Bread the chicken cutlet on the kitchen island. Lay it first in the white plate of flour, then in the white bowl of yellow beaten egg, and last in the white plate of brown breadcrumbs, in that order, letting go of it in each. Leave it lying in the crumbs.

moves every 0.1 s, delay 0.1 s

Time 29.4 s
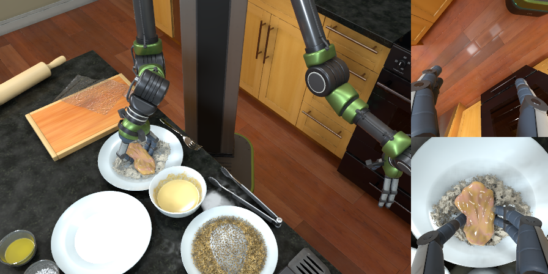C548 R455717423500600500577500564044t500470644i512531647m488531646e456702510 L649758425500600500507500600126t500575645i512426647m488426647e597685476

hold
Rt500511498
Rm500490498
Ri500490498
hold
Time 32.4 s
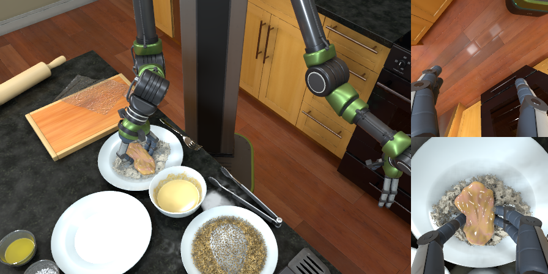C548 R455717423500600500577500564044t500470645i512531647m488531647e456702510 L649758425500600500507500600126t500575645i512426647m488426647e597685476

hold
hold
hold
hold
hold
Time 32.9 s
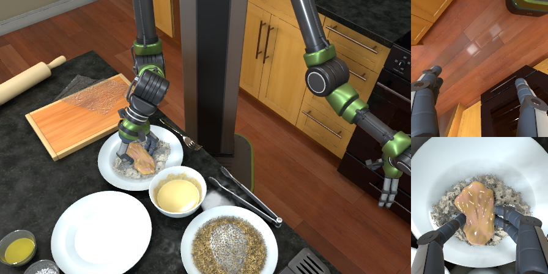C548 R455717423500600500577500564044t500470645i512531647m488531647e456702510 L649758425500600500507500600126t500575645i512426647m488426647e597685476

hold
hold
hold
hold
hold
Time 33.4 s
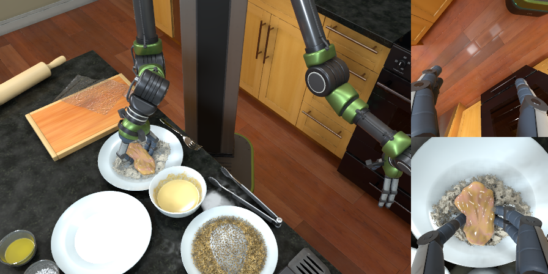C548 R455717423500600500577500564044t500470645i512531647m488531647e456702510 L649758425500600500507500600126t500575645i512426647m488426647e597685476

hold
hold
hold
hold
hold
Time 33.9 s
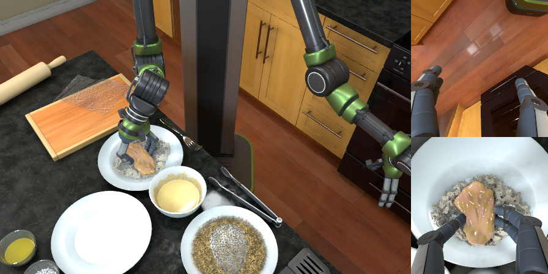C548 R455717423500600500577500564044t500470645i512531647m488531647e456702510 L649758425500600500507500600126t500575645i512426647m488426647e597685476

hold
hold
R499501501t500512497i500489498m500489498
R499502501t500515496i500487497m500487497
Ri500486497m500486497
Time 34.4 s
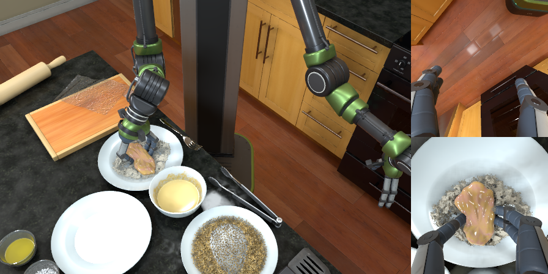C548 R455718423500600500577500564044t500470645i512531647m488531647e456702510 L649758425500600500507500600126t500575645i512426647m488426647e597685476

Rt500515496
hold
hold
hold
hold
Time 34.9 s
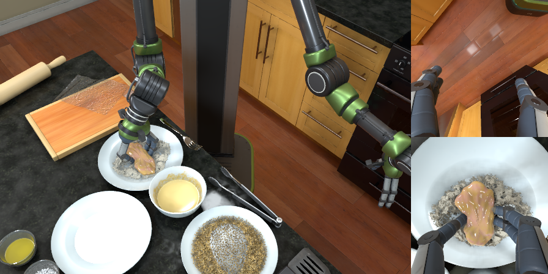C548 R455718423500600500577500564041t500472644i512530646m488530646e456702510 L649758425500600500507500600126t500575645i512426647m488426647e597685476

hold
hold
hold
hold
Ri500487497
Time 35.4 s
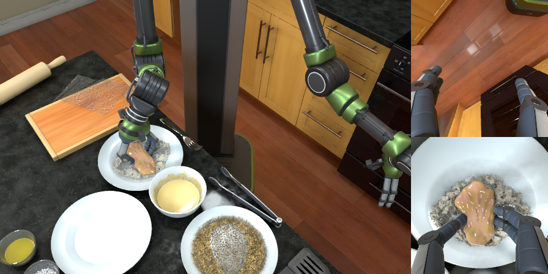C548 R455718423500600500577500564041t500472644i512530646m488530646e456702510 L649758425500600500507500600126t500575645i512426647m488426647e597685476

hold
Rm500487497
hold
hold
hold
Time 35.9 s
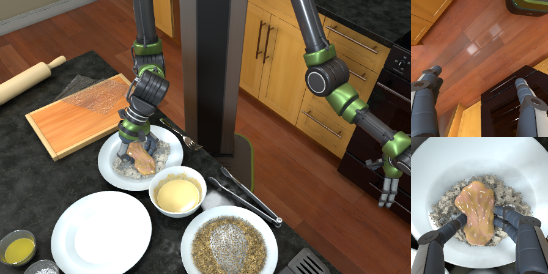C548 R455718423500600500577500564040t500472644i512529646m488530646e456702510 L649758425500600500507500600126t500575645i512426647m488426647e597685476

hold
hold
hold
hold
hold
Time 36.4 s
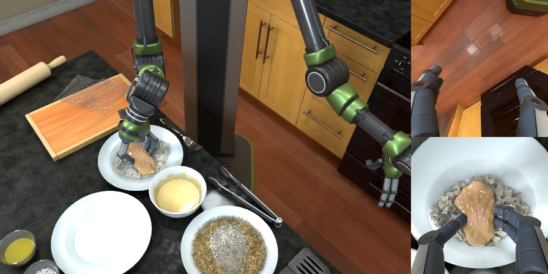C548 R455718423500600500577500564040t500472644i512529646m488530646e456702510 L649758425500600500507500600126t500575645i512426647m488426647e597685476

hold
hold
hold
hold
hold
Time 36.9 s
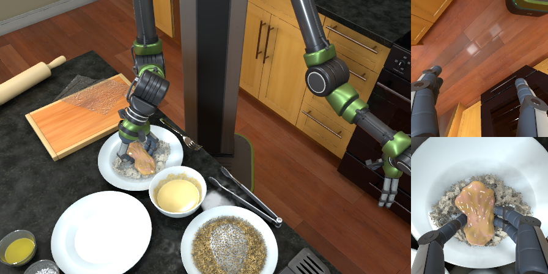C548 R455718423500600500577500564040t500472644i512529646m488530646e456702510 L649758425500600500507500600126t500575645i512426647m488426647e597685476

hold
hold
hold
hold
hold
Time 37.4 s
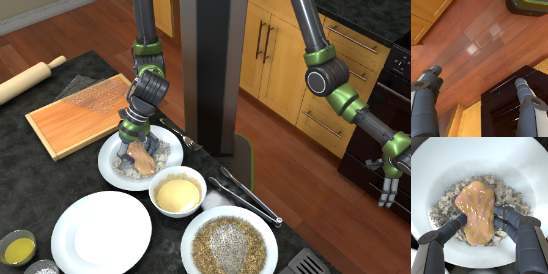C548 R455718423500600500577500564040t500472644i512529646m488530646e456702510 L649758425500600500507500600126t500575645i512426647m488426647e597685476

hold
hold
hold
hold
hold
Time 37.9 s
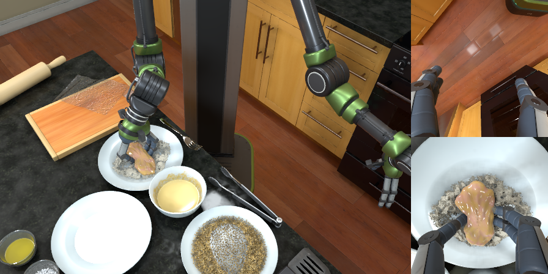C548 R455718423500600500577500564040t500472644i512529646m488529646e456702510 L649758425500600500507500600126t500575645i512426647m488426647e597685476

hold
hold
hold
hold
hold
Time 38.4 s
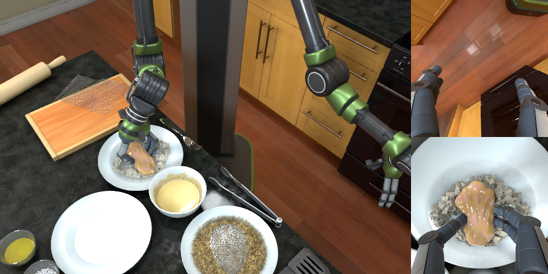C548 R455718423500600500577500564040t500472644i512529646m488529646e456702510 L649758425500600500507500600126t500575645i512426647m488426647e597685476

hold
hold
hold
hold
hold
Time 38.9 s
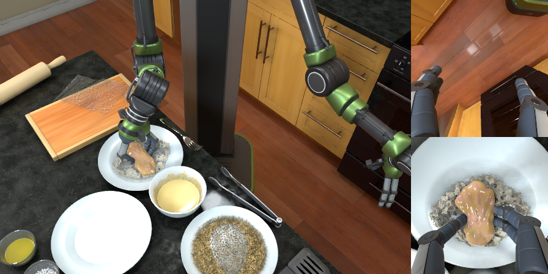C548 R455718423500600500577500564040t500472644i512529646m488529646e456702510 L649758425500600500507500600126t500575645i512426647m488426647e597685476

hold
hold
hold
hold
hold
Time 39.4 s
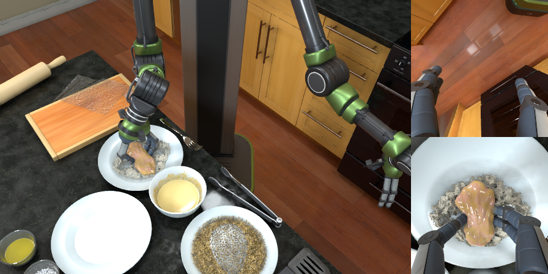C548 R455718423500600500577500564039t500472644i512529646m488529646e456702510 L649758425500600500507500600126t500575645i512426647m488426647e597685476

hold
hold
hold
hold
hold
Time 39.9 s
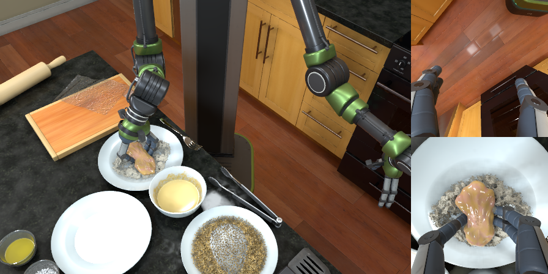C548 R455718423500600500577500564039t500473644i512529646m488529646e456702510 L649758425500600500507500600126t500575645i512426647m488426647e597685476

hold
hold
hold
Rt500513497
hold
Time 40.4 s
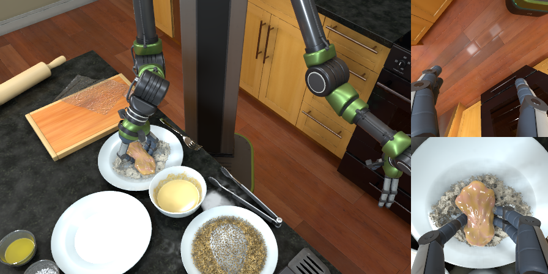C548 R455718423500600500577500564039t500473644i512529646m488529646e456702510 L649758425500600500507500600126t500575645i512426647m488426647e597685476

hold
hold
Rt500512497
Rt500511497i500489498m500489498
hold
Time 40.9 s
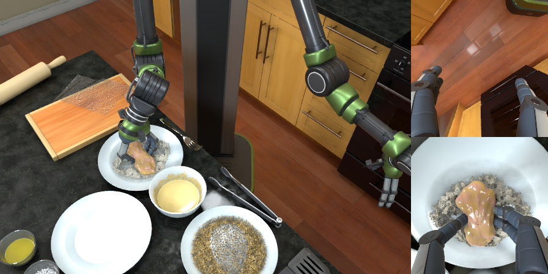C548 R455718423500600500577500564038t500473644i512529646m488529646e456702510 L649758425500600500507500600126t500575645i512426647m488426647e597685476

hold
Rt500510498
hold
hold
Ri500490498m500490498
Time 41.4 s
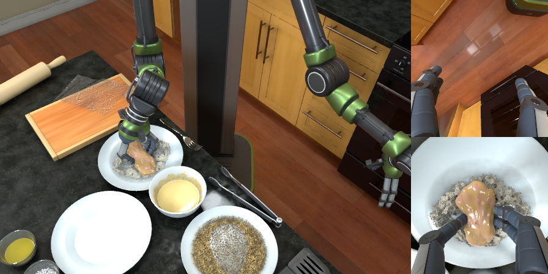C548 R455718423500600500577500564039t500473645i512529646m488529646e456702510 L649758425500600500507500600126t500575645i512426647m488426647e597685476

hold
hold
hold
hold
hold
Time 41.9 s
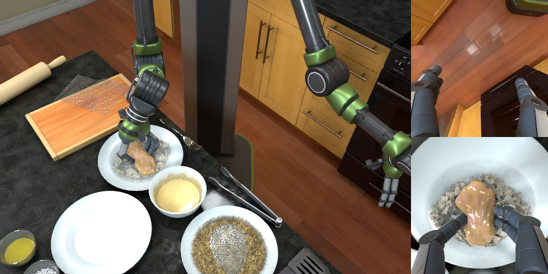C548 R455718423500600500577500564039t500472645i512529646m488529646e456702510 L649758425500600500507500600126t500575645i512426647m488426647e597685476

hold
hold
hold
Rt500510497
hold
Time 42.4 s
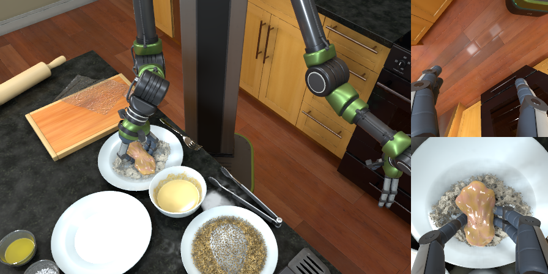C548 R455718423500600500577500564039t500472645i512529646m488529646e456702510 L649758425500600500507500600126t500575645i512426647m488426647e597685476

hold
hold
Rt500511497
Ri500489498m500489498
Rt500512497
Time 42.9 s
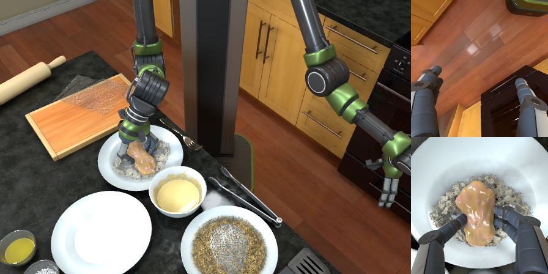C548 R455718423500600500577500564039t500473644i512529646m488529646e456702510 L649758425500600500507500600126t500575645i512426647m488426647e597685476

hold
Rt500511497
hold
Ri500490498m500490498
Rt500510498
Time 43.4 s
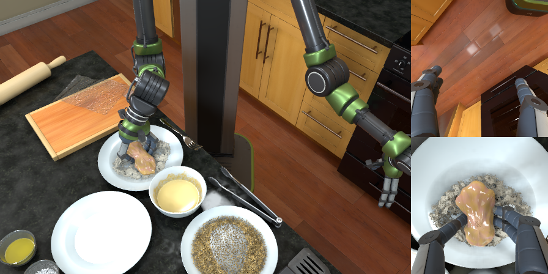C548 R455718423500600500577500564039t500473644i512528646m488529646e456702510 L649758425500600500507500600126t500575645i512426647m488426647e597685476

hold
hold
Ri500491498m500491498
hold
hold
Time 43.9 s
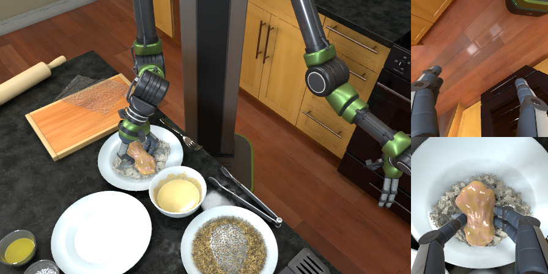C548 R455718423500600500577500564039t500472645i512528646m488529646e456702510 L649758425500600500507500600126t500575645i512426647m488426647e597685476

hold
hold
hold
hold
hold
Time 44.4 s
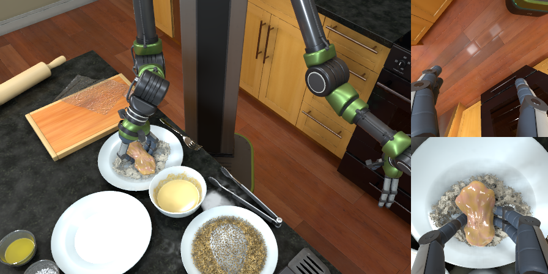C548 R455718423500600500577500564039t500472645i512528646m488529646e456702510 L649758425500600500507500600126t500575645i512426647m488426647e597685476

hold
R499499501
R499497501
R499494501
R499492501
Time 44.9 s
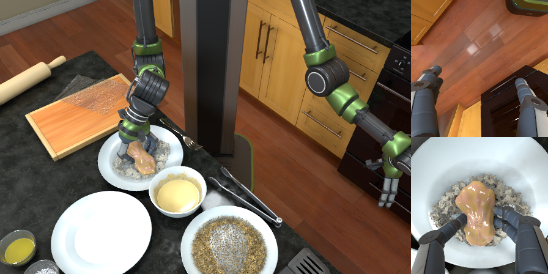C548 R455717423500600500577500564039t500472645i512528646m488529646e456702510 L649758425500600500507500600126t500575645i512426647m488426647e597685476

R499490501
R499489501
R499487500
R499486500
R499487501
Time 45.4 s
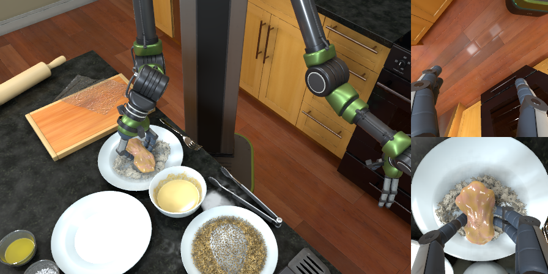C548 R455713423500600500577500564039t500472645i512528646m488529646e456702508 L649758425500600500507500600126t500575645i512426647m488426647e597685476

R499489501
R499493501
hold
hold
hold
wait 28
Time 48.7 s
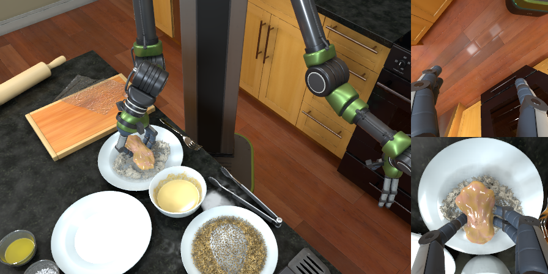C548 R455710423500600500577500564039t500472645i512528646m488529646e457701506 L649758425500600500507500600126t500575645i512426647m488426647e597685476

hold
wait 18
R499495501
R499490501
R500479501
R501470499
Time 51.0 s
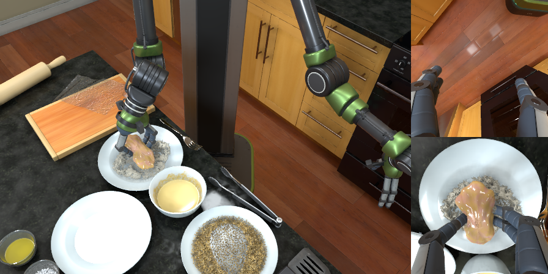C548 R455709423500600500577500564039t500472645i512528646m488529646e457701505 L649758425500600500507500600126t500575645i512426647m488426647e597685476

R507462493
R513460485499500501500
R522467476
R528478468
R532489463
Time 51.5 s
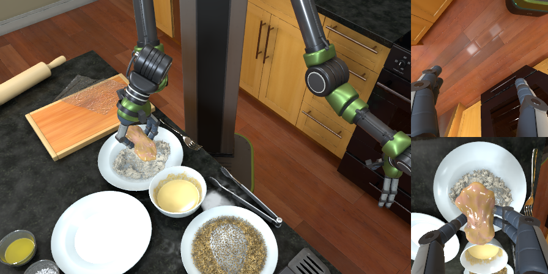C548 R459695419499600499577501564039t500472645i512528646m488529646e460697493 L649758425500600500507500600126t500575645i512426647m488426647e597685476

R534496461500500499500
R534500460
R535501461500500499500
R534501461
R533501462
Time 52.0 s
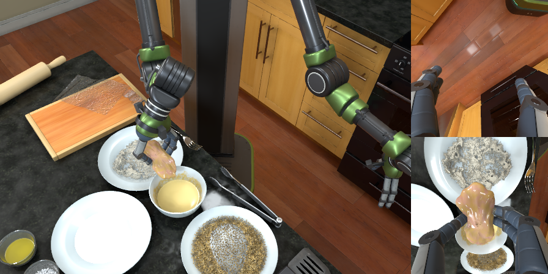C548 R473693402500600500577500564039t500472645i512528646m488529646e468688480 L649758425500600500507500600126t500575645i512426647m488426647e597685476

R529501467
R524501473
R516500482
R510499489
R504499495
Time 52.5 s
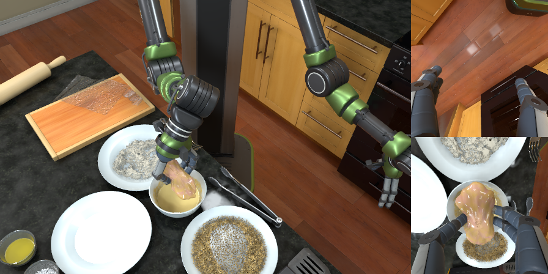C548 R485694388500600500577500564039t500472645i512528646m488529646e474680470 L649758425500600500507500600126t500575645i512426647m488426647e597685476

hold
hold
hold
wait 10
R499503500
R498508499
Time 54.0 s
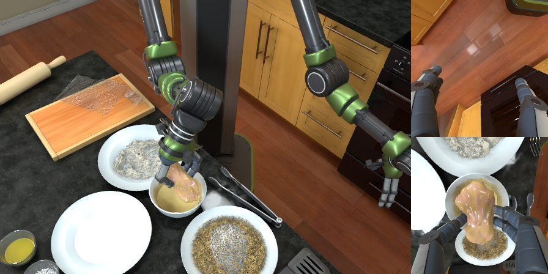C548 R487694386500600500577500564039t500472645i512528646m488529646e475679470 L649758425500600500507500600126t500575645i512426647m488426647e597685476

R498517498
R497523497
R497527498
R497528500
R498526501
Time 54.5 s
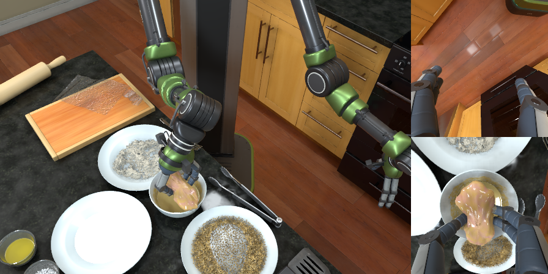C548 R486702385500600500577500564039t500472645i512528646m488529646e474680471 L649758425500600500507500600126t500575645i512426647m488426647e597685476

R498524502
R499519502
R499515502
R499511502
R499506501
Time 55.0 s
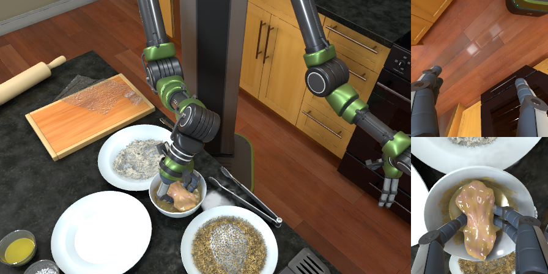C548 R486712385500600500577500564039t500472645i512528646m488529646e472683474 L649758425500600500507500600126t500575645i512426647m488426647e597685476

R499503501
hold
hold
hold
hold
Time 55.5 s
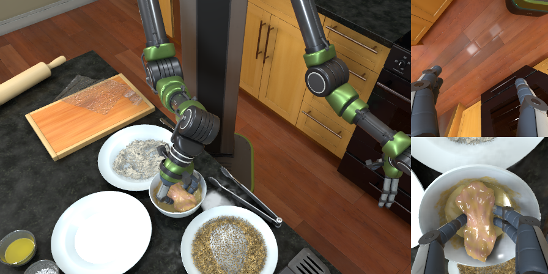C548 R486713385500600500577500564039t500472645i512528646m488529646e472684475 L649758425500600500507500600126t500575645i512426647m488426647e597685476

hold
R498498501
Rt500510497
hold
Rt500510498
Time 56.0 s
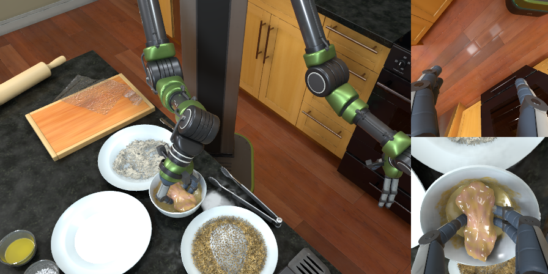C548 R485713385500600500577500564039t500472645i512528646m488529646e472684475 L649758425500600500507500600126t500575645i512426647m488426647e597685476

hold
Rt500510498
hold
hold
hold
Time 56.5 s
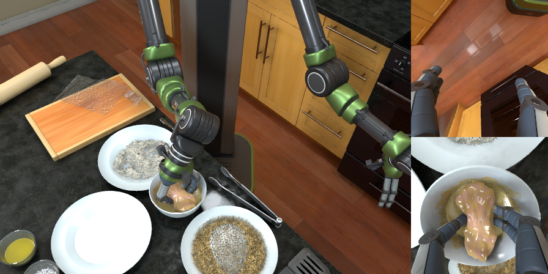C548 R485713385500600500577500564039t500472645i512528646m488529646e472684475 L649758425500600500507500600126t500575645i512426647m488426647e597685476

hold
hold
hold
hold
R499498501t500508498i500493499m500493499
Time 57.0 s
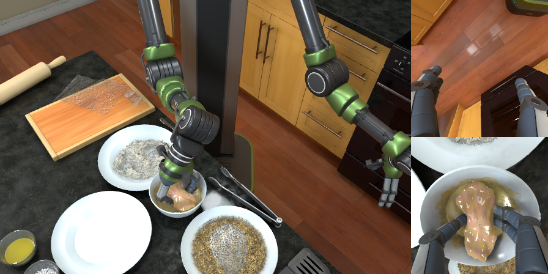C548 R485713385500600500577500564039t500472645i512528646m488529646e472684475 L649758425500600500507500600126t500575645i512426647m488426647e597685476

R499497501t500499500i500501500m500501500
R499496501t500486501i500513501m500512501
R499495501t500481500i500517500m500517500
Rt500483499i500515499m500515499
R500496501t500489499m500510499
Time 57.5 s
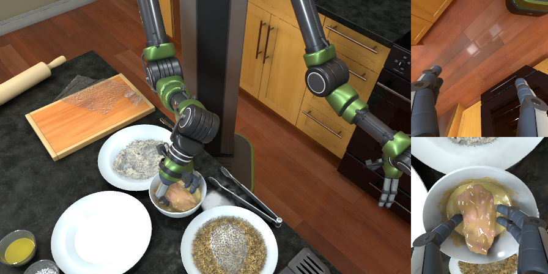C548 R485712385500600500577500564067t500458646i512541647m488541647e472684474 L649758425500600500507500600126t500575645i512426647m488426647e597685476

Rt500496500i500504500m500504500
Rt500500501
R499500502i500501500
R499501502t500501500
R499503501
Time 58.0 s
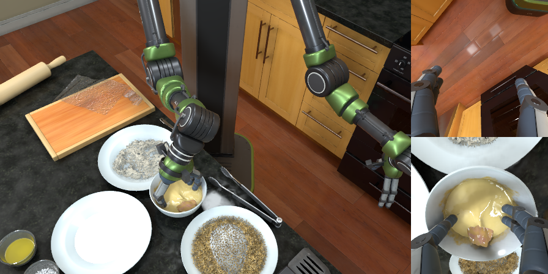C548 R485711385500600500577500564079t500451646i512547647m488547647e472683474 L649758425500600500507500600126t500575645i512426647m488426647e597685476

R499503501
R499502501
hold
Ri500499500
hold
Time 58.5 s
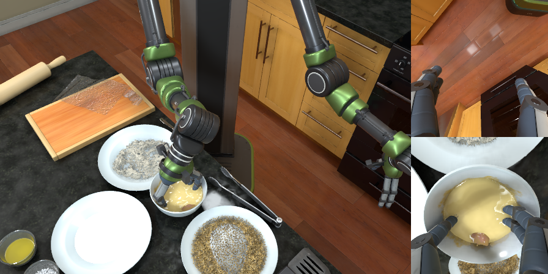C548 R485712385500600500577500564078t500452645i512547647m488547647e472684474 L649758425500600500507500600126t500575645i512426647m488426647e597685476

hold
hold
Rm500500499
hold
hold
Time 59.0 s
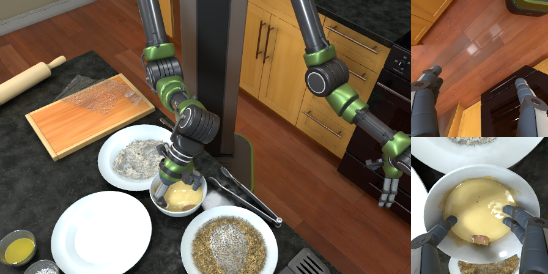C548 R485712385500600500577500564077t500452645i512547647m488547647e472684474 L649758425500600500507500600126t500575645i512426647m488426647e597685476

hold
Rm500501500
hold
hold
hold
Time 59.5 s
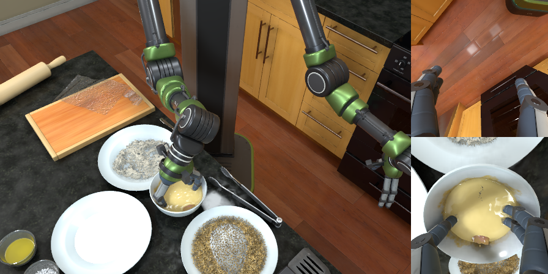C548 R485712385500600500577500564077t500452645i512547647m488546646e472684474 L649758425500600500507500600126t500575645i512426647m488426647e597685476

R499497501m500501501
R499494501
R499490501
R499488501
R499489501
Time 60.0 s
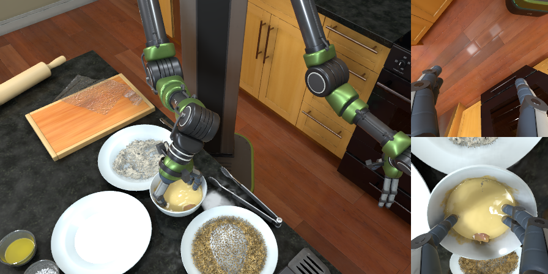C548 R485710385500600500577500564078t500452645i512547647m488548647e472683474 L649758425500600500507500600126t500575645i512426647m488426647e597685476

R499491501
hold
hold
hold
hold
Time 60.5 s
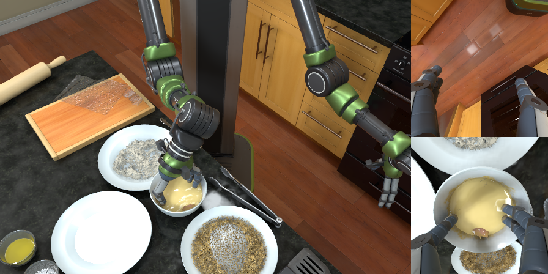C548 R485708385500600500577500564078t500452645i512547647m488548647e473683473 L649758425500600500507500600126t500575645i512426647m488426647e597685476

hold
hold
hold
R499499502
hold
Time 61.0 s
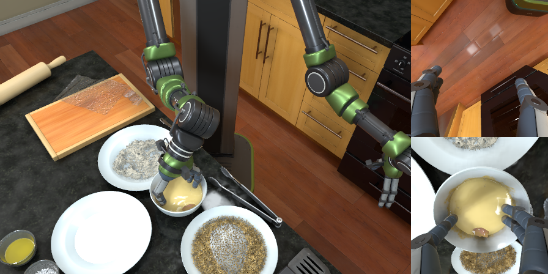C548 R485708385500600500577500564078t500452645i512547647m488548647e473682473 L649758425500600500507500600126t500575645i512426647m488426647e597685476

hold
R499502501
R499505500
R499509500
R498510501
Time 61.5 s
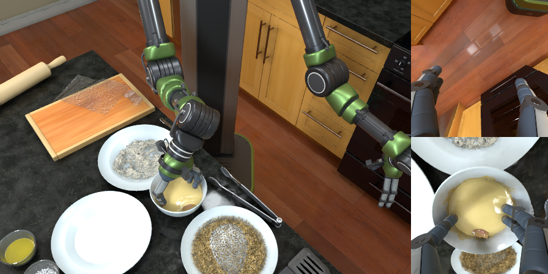C548 R485709385500600500577500564078t500452645i512547647m488548647e473683473 L649758425500600500507500600126t500575645i512426647m488426647e597685476

R498510501
R498508501
R499506501
R499505501
R499504501
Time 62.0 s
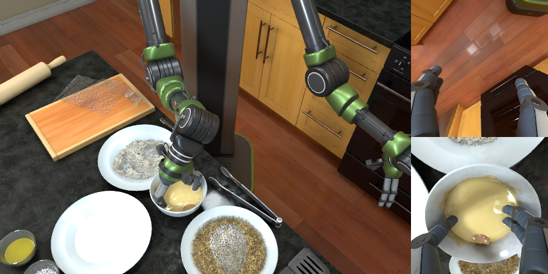C548 R485712385500600500577500564077t500453645i512547647m488548647e472683474 L649758425500600500507500600126t500575645i512426647m488426647e597685476

hold
hold
Rt500496500m500500499
Rt500496501
Rt500495501m500500499
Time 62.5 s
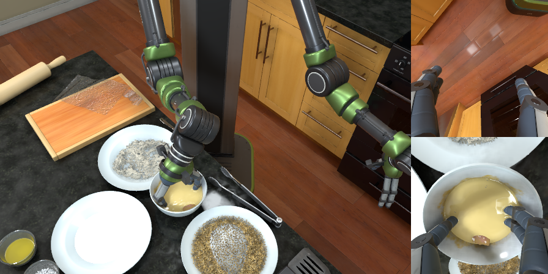C548 R485713385499600499577501564075t500454645i512547647m488547647e472684474 L649758425500600500507500600126t500575645i512426647m488426647e597685476

hold
Rt500494500
Rm500501500
Rt500493500
hold
